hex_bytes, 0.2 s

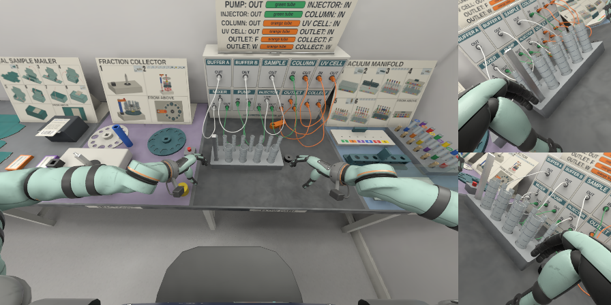R 241 462 274, -34 93 11, -32 -23 92, 67, tips 13 -7 104, 17 73 105, 4 73 105. L -101 462 281, 34 94 9, -36 22 -91, 62, tips 12 2 105, 18 -72 105, 3 -73 105. Base. Head 0 46. Camera 1392, 0 78 62, 100 0 0

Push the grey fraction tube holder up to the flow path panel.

82D7B98357FD6BB6DA6478008478038007A67FF80079E80182F84C83480B6B192B767800796800800862800800862801800800800800800
